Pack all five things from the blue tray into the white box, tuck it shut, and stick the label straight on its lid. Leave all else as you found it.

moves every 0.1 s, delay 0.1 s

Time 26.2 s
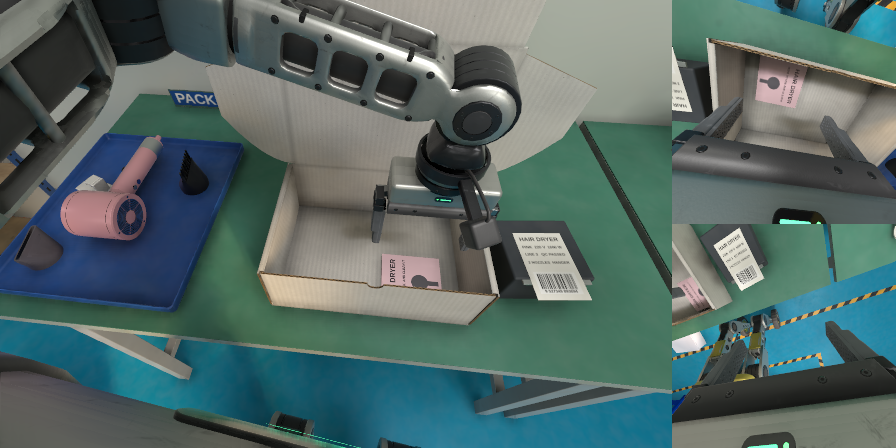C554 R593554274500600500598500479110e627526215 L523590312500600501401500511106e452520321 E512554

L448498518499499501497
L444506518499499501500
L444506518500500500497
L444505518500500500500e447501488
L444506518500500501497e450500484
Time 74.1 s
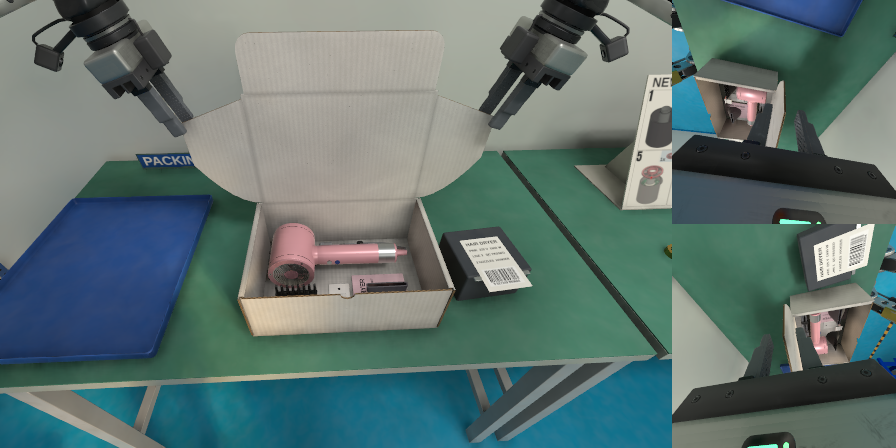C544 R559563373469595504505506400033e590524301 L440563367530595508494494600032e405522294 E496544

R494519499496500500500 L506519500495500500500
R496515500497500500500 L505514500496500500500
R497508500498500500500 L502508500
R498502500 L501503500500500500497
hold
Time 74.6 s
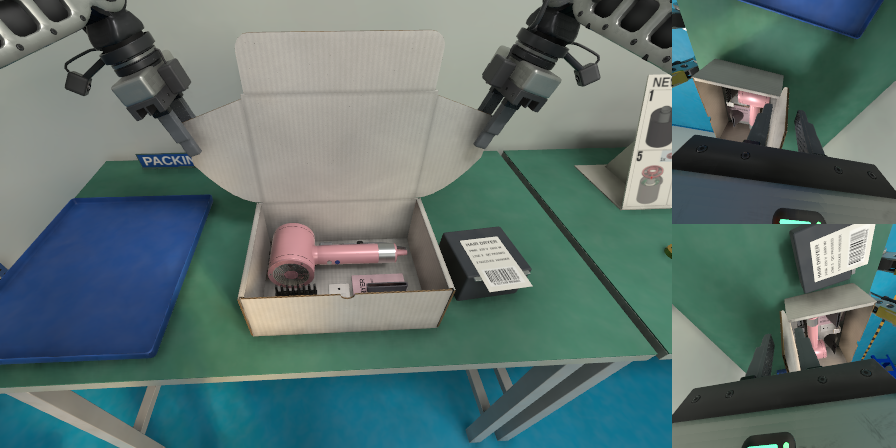C544 R557569373469595499505501400030e588527303 L442569367530595502494499600031e408525296 E496544

R501500500500500500470 L500499500500500500469
hold
hold
hold
hold
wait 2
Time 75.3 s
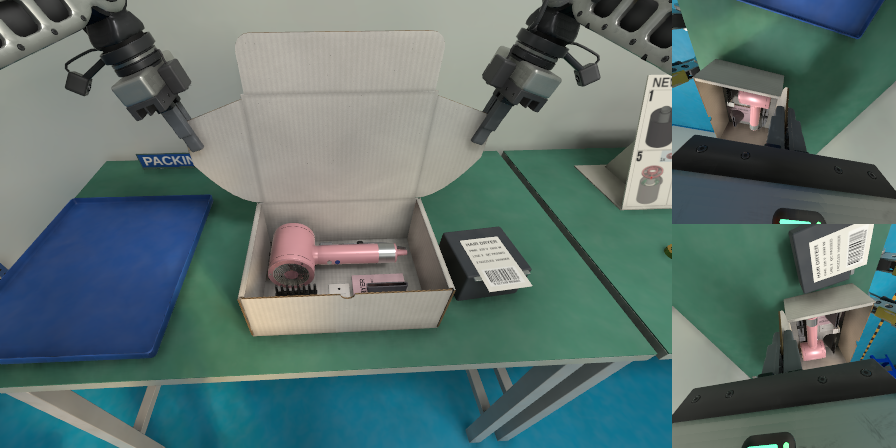C544 R557569373469595499505500400002e587527303 L442569367530595502494500600002e409525296 E496544

hold
L500499501
R500500501
hold
L500499501
hold
R500500500501501500506 L500499500501500500506
R500499498501504500500 L500499498501496500500
R500499494500508500500 L501499494501491499500
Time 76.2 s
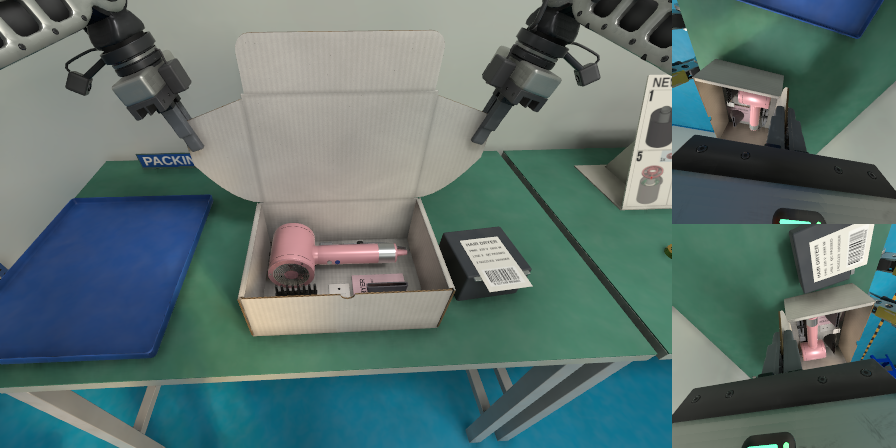C544 R557569373469595499504501400003e589527302 L442569367530595502494500600002e408525296 E496544

R499499489500515500500 L502499489500485499500e479497488
R498499485500520500500 L504500485500480499500e474496482
R496499483500523501500 L506500484500477499500
R494499483500524501500 L507500484500476499500
R493499483500525501500 L509500484500476499500
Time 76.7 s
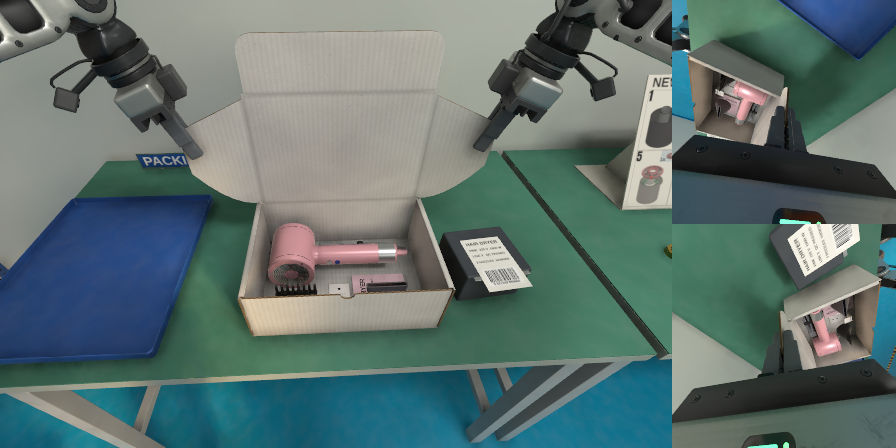C544 R556569366471595510470501405003e602528293 L444569360528595513461499592003e396524288 E496544

R491499484500525501500 L510499485500475499500
R490499485500524501500e510493490 L512499487500475499500
R488499486500524500500e507493492 L513499488500476499500
R487499487500524500500 L514499489500476499500e500490498
R486499488500524501500 L515499490500475499500
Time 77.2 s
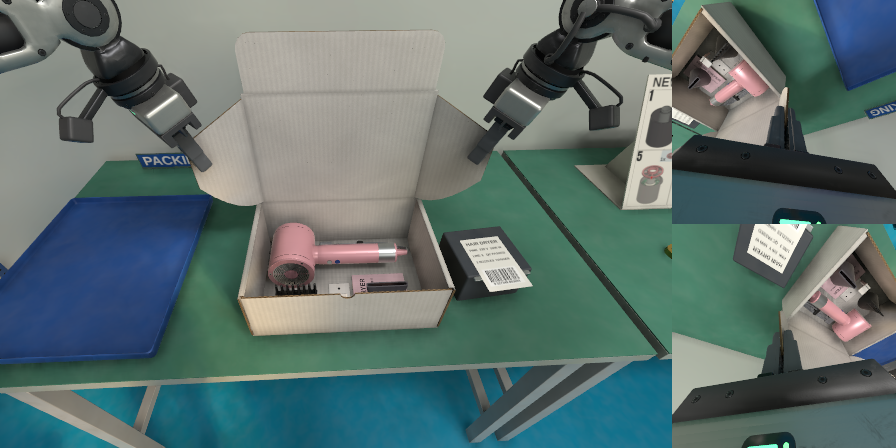C544 R551569357478595523430501429003e607526288 L449569352520595525423499564003e392521284 E496544

R485499490500524501500 L516500492500475499500
R484499491500524500500 L516500493500476500500
R483499492500524500500 L517500495500476500500
R483499494500524500500 L517500496500476500500
R483499496500523501500 L517500498500476499500
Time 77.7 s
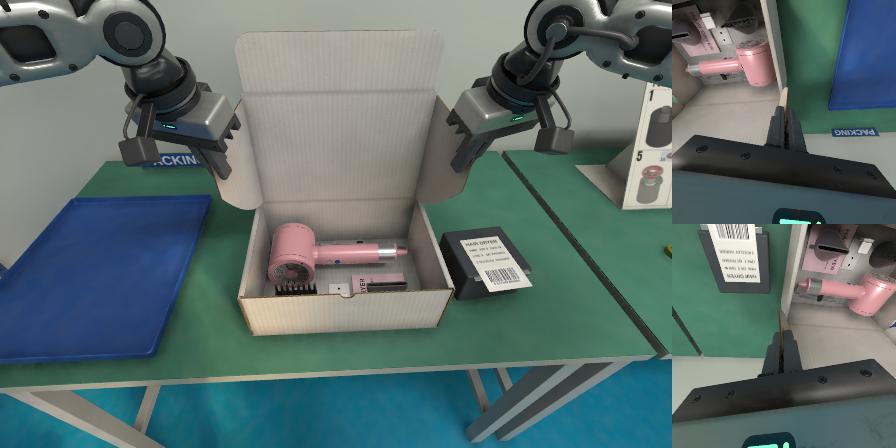C544 R543569352490595530405500468003e604523291 L458569348507595531403500522003e398517288 E496544

R483499497500522501500 L516500499500477499500
R486501496502518500500 L512502497502483500500e514494508
R491503494503512500500 L507505494504490500500e505495502
R496506491506505501500 L503509490507495500500
R500509489508501501500 L502513486509498500500
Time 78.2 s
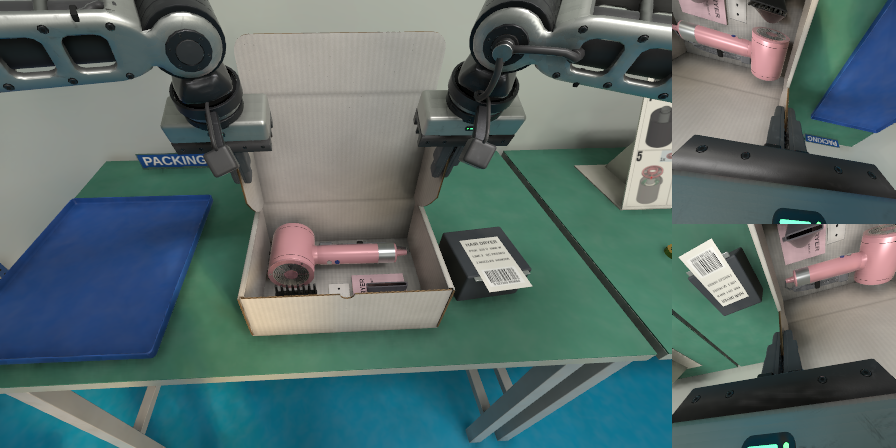C544 R536570349500593536400500501003e600523294 L465570345497593536400500491003e403515291 E496544

R501511487508500500500 L500516485509500500500
R501512488508500500500 L500519485508501500500
R501513488507499500500 L500521485507501500500
R501514489507499500506 L500523485506500500506
R501514490507500500500 L499524486506501500500
